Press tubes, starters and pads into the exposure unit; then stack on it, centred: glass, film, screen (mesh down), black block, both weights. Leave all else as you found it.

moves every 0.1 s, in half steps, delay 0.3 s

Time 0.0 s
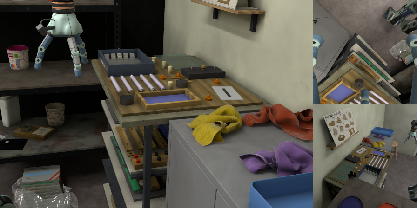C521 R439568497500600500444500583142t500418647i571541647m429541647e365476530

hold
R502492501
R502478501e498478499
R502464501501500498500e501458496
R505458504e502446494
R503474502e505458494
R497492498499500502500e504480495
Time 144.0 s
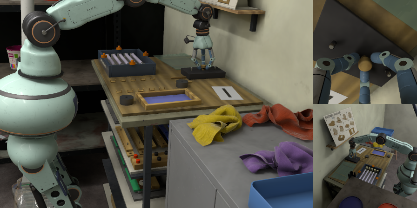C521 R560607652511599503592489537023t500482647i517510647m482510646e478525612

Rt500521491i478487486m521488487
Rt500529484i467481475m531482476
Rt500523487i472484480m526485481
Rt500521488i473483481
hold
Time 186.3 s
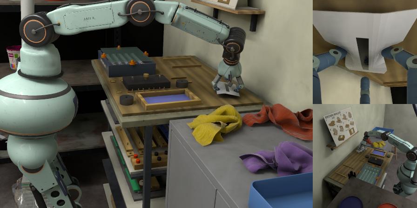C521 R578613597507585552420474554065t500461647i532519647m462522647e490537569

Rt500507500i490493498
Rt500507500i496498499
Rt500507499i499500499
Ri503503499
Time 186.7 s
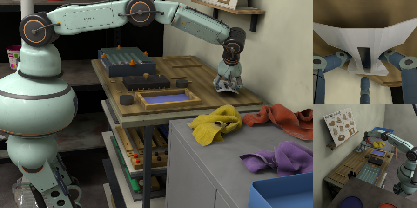C521 R578612597507585553420473554054t500469647i525514648m462523647e490537569

Ri505504499
Ri506504499
Ri502501500
Ri499499501
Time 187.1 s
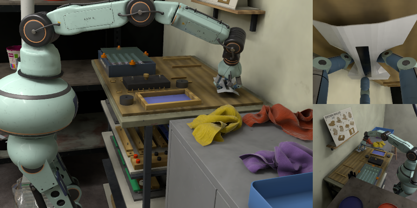C521 R578612597507585553420473554046t500476647i521513646m462523647e490537569

R500498500i497498501
R500480500i497497501
R500456500
R500424500
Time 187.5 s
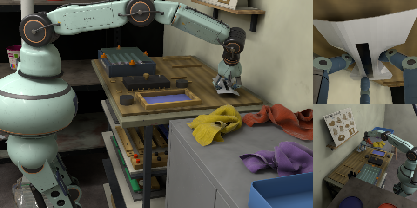C521 R578612597507585553420473554049t500477647i526516646m462523647e490537569

R497402500500502500500
R486400509496508505500
R472412522493518510500
R459446532491526513500
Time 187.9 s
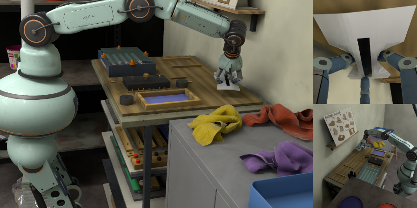C521 R578603597507585553420473554047t500477647i523513647m462523647e488532569

R451478536488530516500
R448496537488532516500
R448498537489532515500
R448498537489532515500
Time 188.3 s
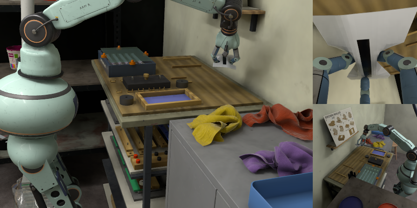C521 R572586601509587548429472564046t500477647i523513647m461523647e482514573

R450500538488532513500
R450500538489534512500
R448500537489534512500
R448500537489534512500
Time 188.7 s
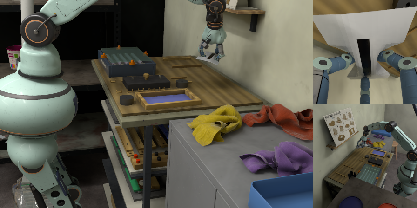C521 R561585608509592538450471582046t500477647i523513647m461523647e473500580

R450500538488534509500
R450498538490534507500
R450498538490536507500
R450500538490536507500
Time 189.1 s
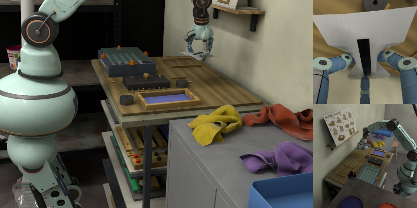C521 R551585615510595529472474593046t500477647i523513647m461523647e465492586

R448500537490536507500
R448500537489536505500
R450500538490536503500
R450500538490536503500
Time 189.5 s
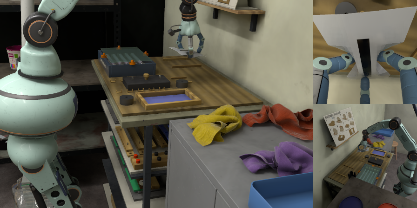C521 R539585624511598517503482598046t500477647i523513647m461523647e457486591

R448500537490536503500
R450500538490536500500
R450500538490538500500
R448500537490538500500
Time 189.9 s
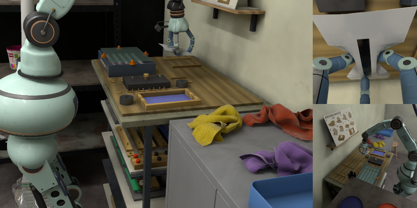C521 R528585632512599507529490595046t500477647i523513647m461523647e451482596

R448500537490536497500
R450500538491536496500
R450500538491536496500
R450502538491536496500
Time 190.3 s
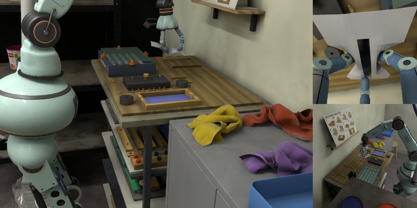C521 R518585638513599497552496586046t500477647i523513647m461523647e445480602

R447502538492536494500
R450500535490536493500
R450500535490536493500
R450502538492536491500
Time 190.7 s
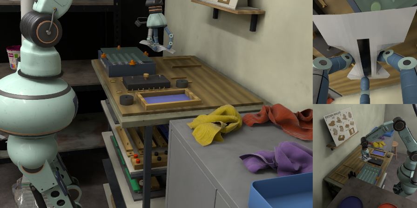C521 R506585647514598484575500566046t500477647i523513647m461523647e441480607

R450502538491534488500
R450500538491534488500
R450500538491534488500
R448502537492536487500
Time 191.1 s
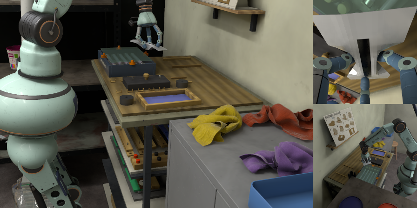C521 R495585655514595474590498544046t500477647i523513647m461523647e438481614

R448502537491534486500
R451500536491532486500
R450500538492534484500
R450502538492534484500
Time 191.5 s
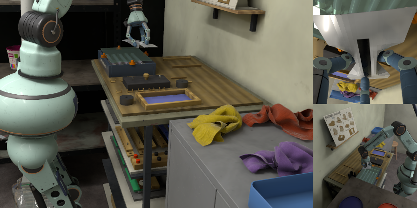C521 R484585663516592464598491519046t500477647i523513647m461523647e434484622

R452504535492530484500
R465518524494522488500
R481532513498512493500
R491526506500506497500
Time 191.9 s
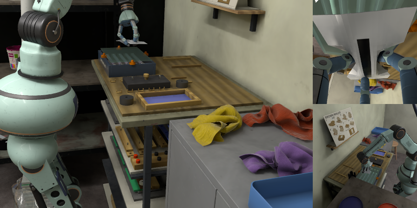C521 R473585671516587454598480496046t500477647i523513647m461523647e431489630

hold
hold
hold
R500510500
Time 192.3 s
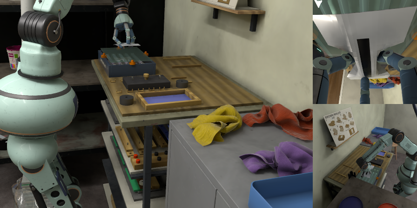C521 R467590674516585449595473485046t500477647i523513647m461523647e430493636

R500520500
R500524500
R500520500
R499512502
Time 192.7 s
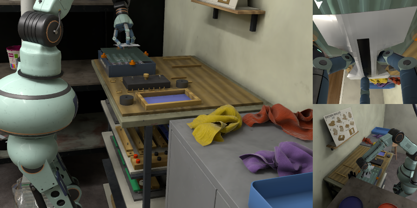C521 R467591674516585450595473485046t500477647i523513647m461523647e430493636

hold
R500500500
hold
Rt500488500i507504499m508495500
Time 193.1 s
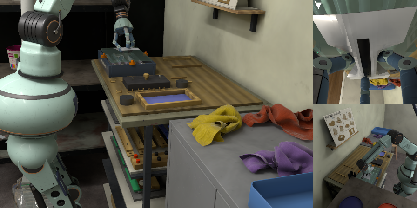C521 R467595674516585449595473485046t500477647i523513647m461523647e430495638

Rt500476500i518510499m498501500
Rt500466500i527516500m487507500
Rt500471500i525515500m481510500
hold
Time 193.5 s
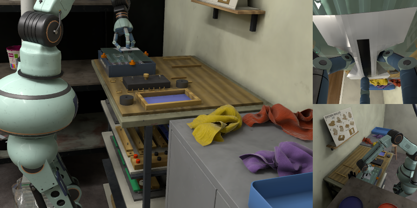C521 R467595674516585450595473485048t500476647i524514647m462522647e430495638

Rt500489499i510505499
Rt500492499i507503499
Rt500492499i507502499
Rm500501500
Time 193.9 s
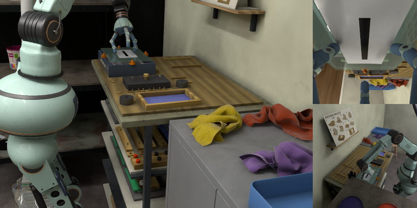C521 R467594674516585450595474485099t500443647i549529647m449529647e430495638

hold
Rt500495500i505500500
R500498500
R500494500t500496500i504499500
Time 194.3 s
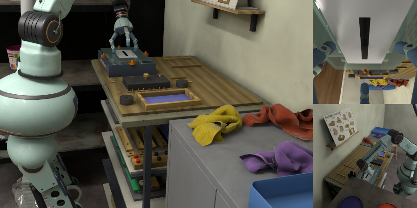C521 R467594674516585450595474485108t500438646i554532646m446531647e430495637

R500494500t500501500
Rt500504500i498499500
Ri496499500
hold
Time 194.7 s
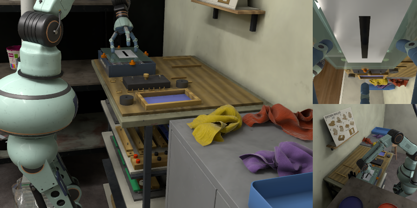C521 R467593674516585450595474485113t500433646i557532646m447531647e430495637

R500496500t500504500i494498500m503498499
R500480500
R501462496m503498500
R514462468504506498500t500499500i498499500m502499500
R529474437511514495500t500506501i490494501m510494501
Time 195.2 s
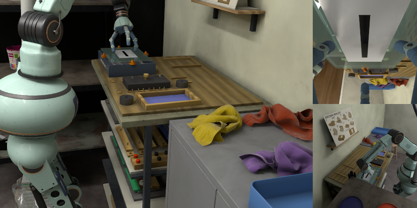C521 R467593674516585450595473485107t500438646i554531646m447531647e430494637

R537490416515520493500t500502500i500500501m500500501
R540506408515522493500i501501500m498501500
R541514406515522493500t500499500
R543514405515522493500
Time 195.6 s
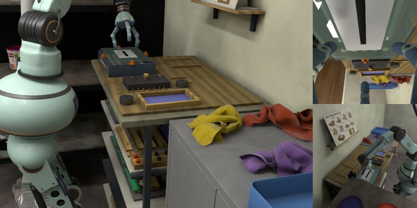C521 R470586668515587452594473480099t500440646i549528646m451528647e430487629

R541514404515522493500
R541514404516522495500
R541514406515522496500
R543514405514522495500
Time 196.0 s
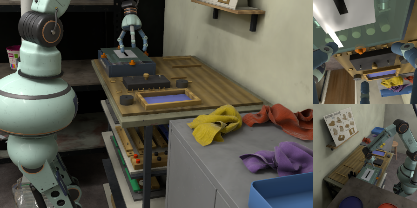C521 R479588647512591460588472461099t500442647i550529647m450529647e433479615

R543514405514522495500
R541514406515522496500
R541514406514524498500
R541514404514524498500
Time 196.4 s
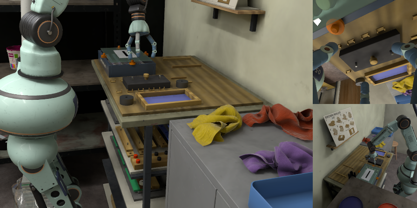C521 R488592627509595469579474444100t500442647i550529646m450529647e435475602

R543514405514522498500
R541514406511522498500
R543516405511524498500
R541516406513524499500
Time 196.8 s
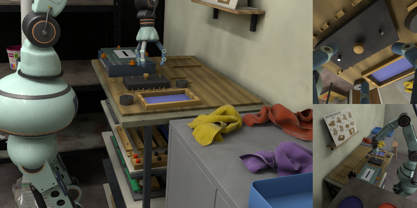C521 R497595606506598480567481428100t500442647i550529646m450529647e437473592

R543514405512524501500
R543514405512524501500
R541514406512524501500
R538516411512522501500
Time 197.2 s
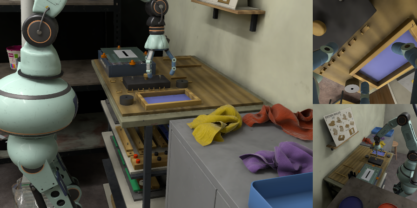C521 R506598586504599489553489416100t500442647i550529646m450529647e443475583

R528520434509516502500
R517520460504510501500
R507512483
hold
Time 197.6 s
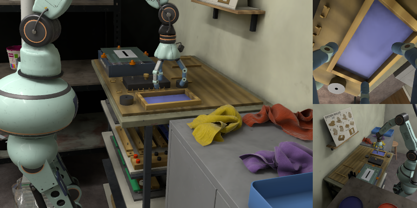C521 R515602566501600498537498407100t500442647i550529646m450529647e452479573

hold
hold
R499514502
R499526502
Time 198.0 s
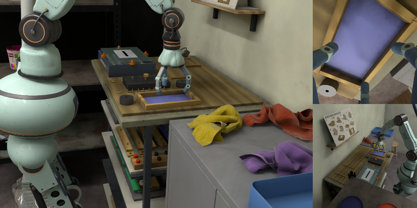C521 R518604561500600500533500406100t500442647i550529646m450529647e455482570

R500534500
R500536500
R500534500
R500528500500502500500
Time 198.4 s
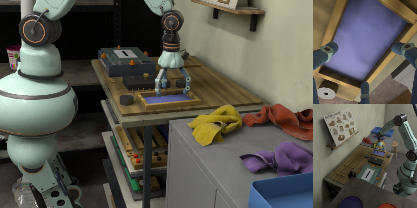C521 R517607561500600500533500406100t500442647i550529646m450529647e456483570

R500514500
R500504500500500500500
hold
hold
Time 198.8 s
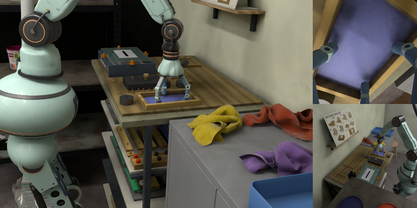C521 R517614561500600500532500405100t500442647i550529646m450529647e460487569

Rt500490500i508504500m492505500
hold
Rt500490500i508504500m492505500
Rt500491500i507504500m493504500
Rt500489499i508506499m492506499
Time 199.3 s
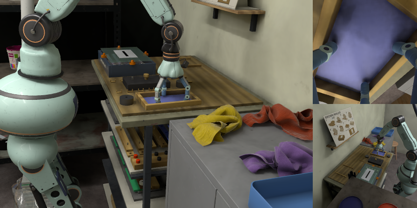C521 R517615561500600500532500405108t500438647i553531647m446531647e461487569

Rt500486497i508508498m491508498
Rt500481494i509512497m489512496
Rt500477492i509515496m489515495
Rt500476492i510518495m490517494
Rt500476492i510520494m493519494
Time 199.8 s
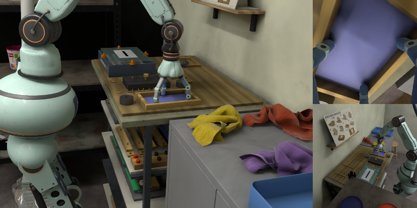C521 R517615561500600500532500405119t500435648i560531647m438532648e461487569

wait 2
R500480500
R499454504
R492432524497492500500
R482426549500482500500
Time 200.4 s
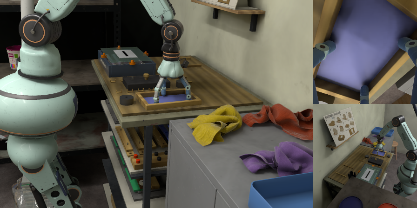C521 R517615561500600501532501405119t500438647i561533648m438535647e461487569

R470446575500472500500
R461472593500464500500
R461484600502462501500
R460484602502462501500
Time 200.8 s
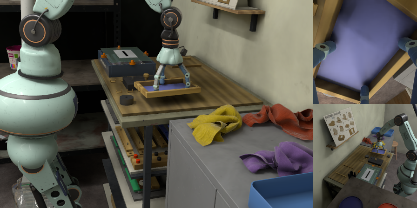C521 R516602566500600500538500408119t500438647i561534648m438535647e452480572

R458486601502462501500
R459486604502462501500
R459484604502462501500
R459484604502462501500
